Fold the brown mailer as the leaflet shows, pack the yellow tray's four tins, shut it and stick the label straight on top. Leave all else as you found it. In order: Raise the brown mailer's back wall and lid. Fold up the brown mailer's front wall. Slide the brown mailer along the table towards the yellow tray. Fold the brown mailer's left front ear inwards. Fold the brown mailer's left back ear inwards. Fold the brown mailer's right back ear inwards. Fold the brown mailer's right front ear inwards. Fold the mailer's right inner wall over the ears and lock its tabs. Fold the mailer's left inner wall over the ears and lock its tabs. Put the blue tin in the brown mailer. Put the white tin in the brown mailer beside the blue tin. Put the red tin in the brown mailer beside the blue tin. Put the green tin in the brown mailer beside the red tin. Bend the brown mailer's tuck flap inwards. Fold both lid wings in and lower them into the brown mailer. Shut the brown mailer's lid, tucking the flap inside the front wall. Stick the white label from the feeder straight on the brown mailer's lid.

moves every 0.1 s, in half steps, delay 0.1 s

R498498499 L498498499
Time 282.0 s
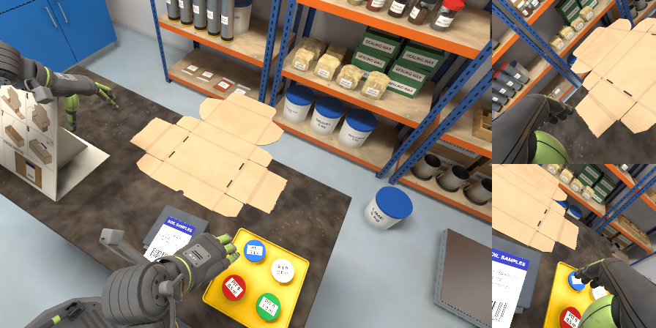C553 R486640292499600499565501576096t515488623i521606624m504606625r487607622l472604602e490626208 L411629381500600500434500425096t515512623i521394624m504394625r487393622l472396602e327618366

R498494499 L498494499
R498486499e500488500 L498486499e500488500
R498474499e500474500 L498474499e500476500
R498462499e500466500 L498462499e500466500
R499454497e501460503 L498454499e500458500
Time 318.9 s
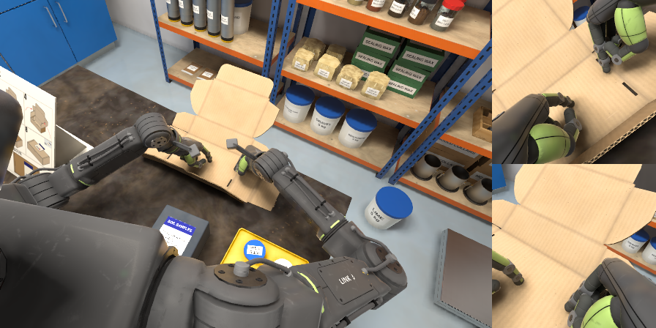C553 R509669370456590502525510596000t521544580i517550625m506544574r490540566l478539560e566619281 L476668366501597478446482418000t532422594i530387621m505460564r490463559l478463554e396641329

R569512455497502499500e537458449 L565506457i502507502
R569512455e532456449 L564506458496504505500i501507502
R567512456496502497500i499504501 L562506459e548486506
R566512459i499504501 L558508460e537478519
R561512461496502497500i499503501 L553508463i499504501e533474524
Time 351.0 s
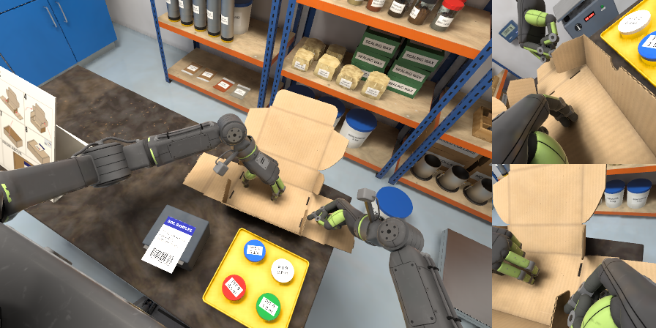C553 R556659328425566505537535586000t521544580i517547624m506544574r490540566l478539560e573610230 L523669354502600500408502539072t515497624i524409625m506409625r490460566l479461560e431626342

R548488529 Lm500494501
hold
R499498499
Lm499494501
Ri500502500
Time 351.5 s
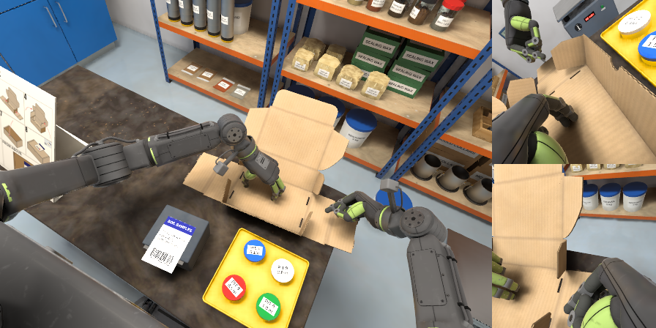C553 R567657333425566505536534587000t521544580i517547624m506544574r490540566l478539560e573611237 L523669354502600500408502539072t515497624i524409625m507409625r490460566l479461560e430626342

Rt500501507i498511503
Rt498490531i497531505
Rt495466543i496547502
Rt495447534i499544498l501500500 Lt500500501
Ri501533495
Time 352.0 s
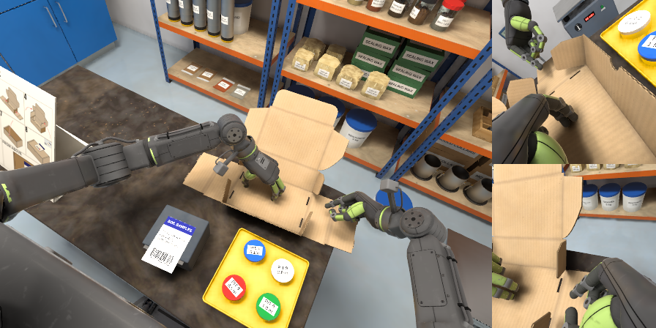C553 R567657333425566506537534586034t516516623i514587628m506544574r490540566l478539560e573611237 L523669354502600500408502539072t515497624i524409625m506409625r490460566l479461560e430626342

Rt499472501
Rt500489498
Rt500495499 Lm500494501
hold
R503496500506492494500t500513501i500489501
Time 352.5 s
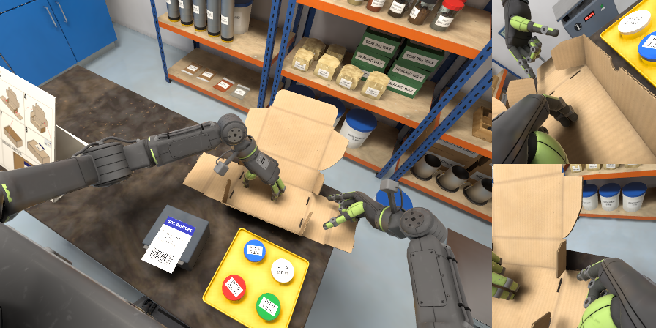C553 R567657333425566506537534586071t515488623i515605624m506544574r490540566l478539560e573611237 L523669354501600500408501539073t515497625i524409625m506409625r490460566l479461560e431626342

R510490499519478482500 Lt500500499
R516486499528466475500t500514501i500487501e500496497
R517486497533462471500i500487490
R518488496531460469500t500502497i500487485
R517488494531460469500t500505493i501489483
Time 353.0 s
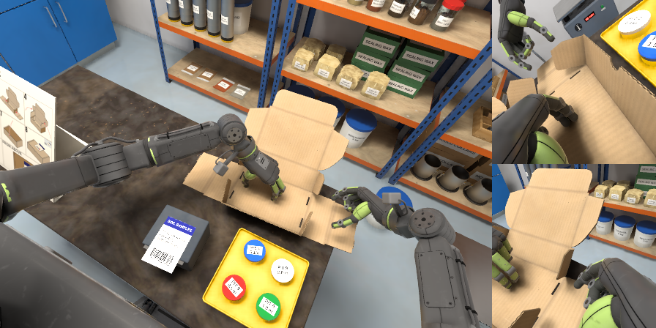C553 R571655332440580503514506599044t515504624i516582617m506544574r490540566l478539560e573611237 L523669354502600500408502539073t515497624i524409625m506409625r490460566l479461560e430626342

R516486496533460471500t501510486i500497493 Lt499500500
R517486494533460471500t500511484i500498496
R520486495533460471500t500510496i500494497m500500499r500500499l501500499
R524490493533460471500t499497503i500499498m501500500r500499500 Lt499500501
R523496492533460471500t500500497
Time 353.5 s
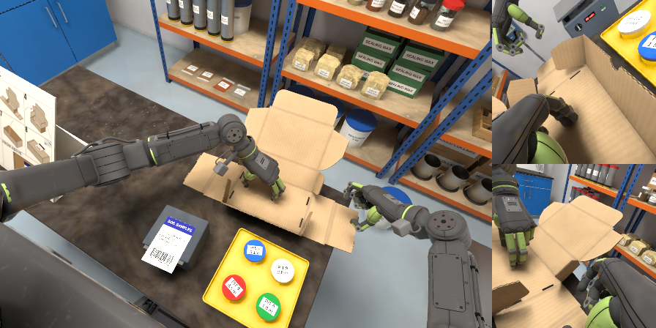C553 R577652331459591511479479596028t516516612i516575607m506544574r490540565l479539560e572612237 L523669354502600500408502539073t515497624i524409625m506409625r490460566l479461560e430626342

R521502490531460469500t499504496i500497500m500500499r500500499
R518510493530464471500t500500495i500501500m499500500r500501500
R516516493527470476500t499501501i500498500
R516532490517478483500t501499498i500503501m500500501r500500501
R518552490509488492500
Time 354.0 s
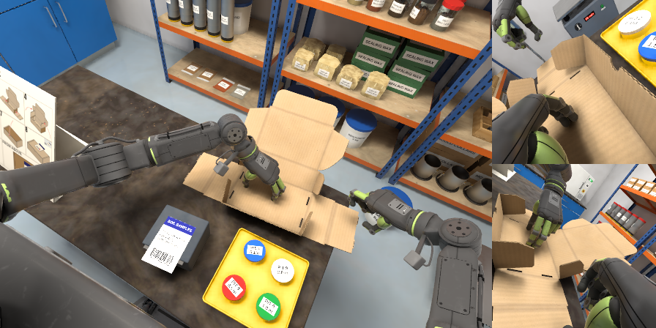C553 R584656329477594526443465574028t515516610i516576607m506544574r490540566l479539559e570615240 L523669354501600500408501539073t515497625i524409625m506409625r490460566l479461560e431626342

R518554493i500502500 Lt500500499
R510528496
R501504499
hold
hold
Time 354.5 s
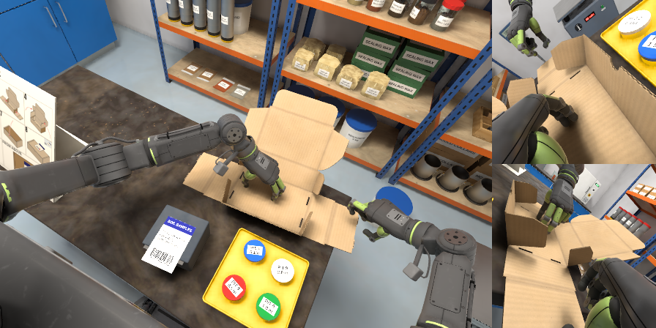C553 R587664329478594527441465573029t517517607i516578607m506544575r490540566l479539559e569617243 L523669354502600500408502539073t515497624i524409625m506409625r490460566l479461560e430626342

R499520499 Lm500494502
R497540500
R494544500 Lt499500501
R494536500
R489524503 Lm499494501
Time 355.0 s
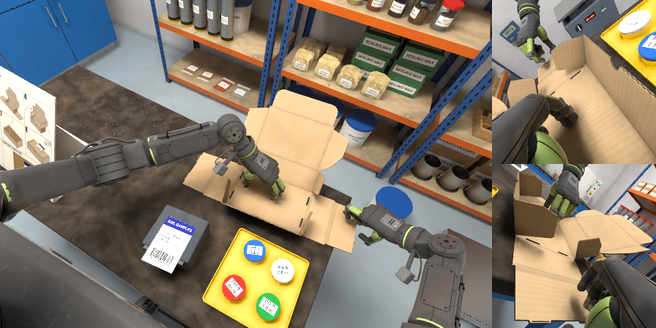C553 R586672328478594527441465573029t517517607i516578607m506544575r490540566l479539559e567620246 L523669354502600500408502539073t515497625i524409625m506409626r490460566l479461560e430626342

R482512507e500502497
R477500508
R477490508499500499500
R486480506
R493472504499500499500
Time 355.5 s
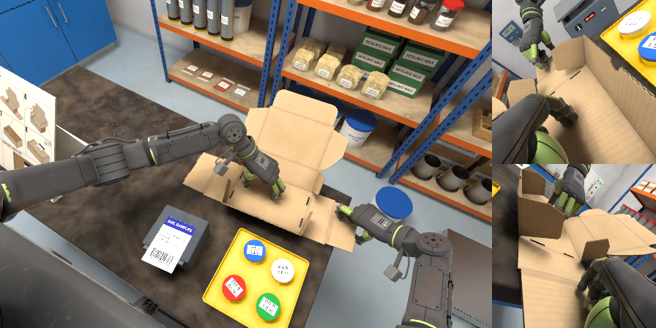C553 R582673330478594527441466573029t516516607i516578607m506544575r490540566l479539559e567621244 L523669354502600500408502539073t515497625i524409625m506409626r490460566l479461560e430626342

R497468503497500497500
R496468501494500497500t499500499 Lm500494500
R491466503493500496500 Lt500501499
R489464506494500494500
R486462506493500493500t499499500
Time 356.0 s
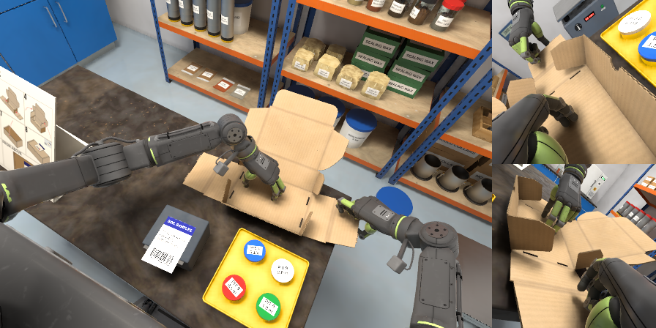C553 R580664331482596522440471575029t516517607i516578607m506544575r490540566l479539559e569617241 L523669354502600500408502539073t515497624i524409625m506409625r490460566l479461560e431626342

R484462507492500494500
R479460510492500494500
R473460513494500494500
R463452520497500497500
R453444524 Lt500500501
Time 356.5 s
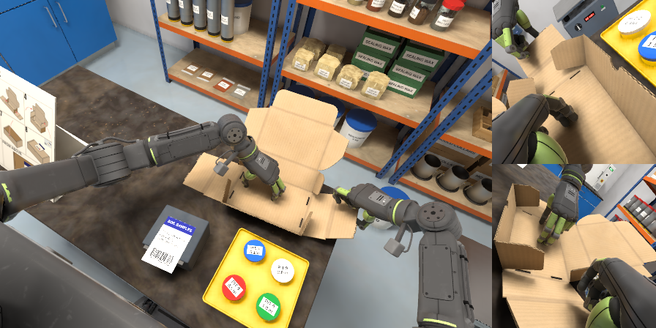C553 R574654334486598516439479576030t515515607i516578607m506544575r490540566l479539559e571613241 L523669354502600500408502539073t515498624i524409625m506409625r490460566l479461560e430626342

R446448525t501500499 Lm500494502
R443456525
R440466525
R439474526e501494516
R440482525
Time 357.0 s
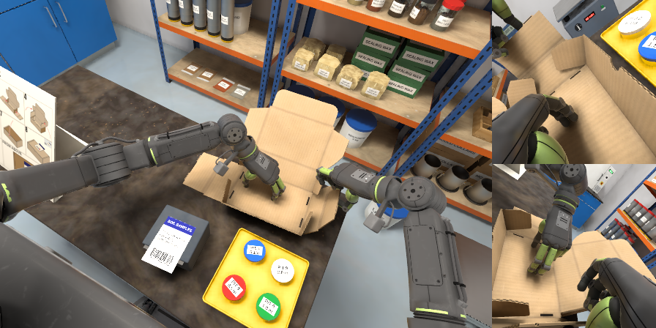C553 R561644340486598516439479576030t516516607i516578607m506544575r490540566l479539559e572612243 L523669354502600500408502539073t515497625i524409625m506409625r490460566l479461560e431626342

R453488518 Lm500495501
R500500497t500500499
R551512478
R575526468
R572532468
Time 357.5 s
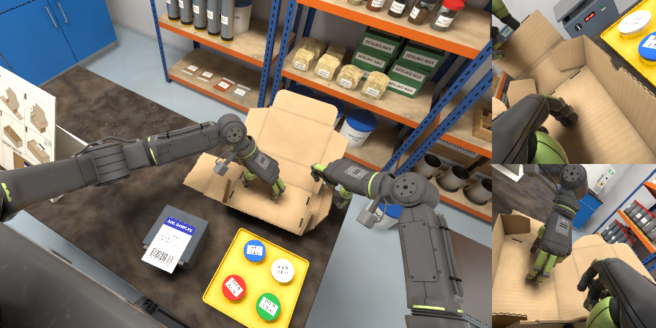C553 R563645339486598516439479576029t516517607i516578607m506544575r490540566l479539559e572611243 L523669354502600500408502539073t515497625i524409625m506409625r490460566l479461560e431626342

R567516471t500499500
R561496474 Lt500500499
R560484475
R554484475
R533488485 Lm500495501
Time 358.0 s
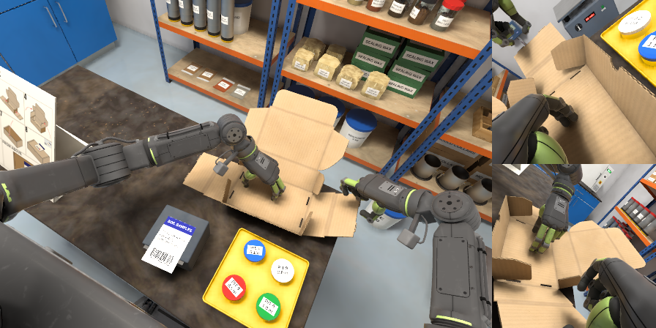C553 R579646332486598516439478576030t516516607i516578607m506544575r490540566l479539559e573610241 L523669354502600500408502539073t515497624i524409625m506409625r490460566l479461560e430626342

R511494494
hold
Lt499499501
hold
hold
hold
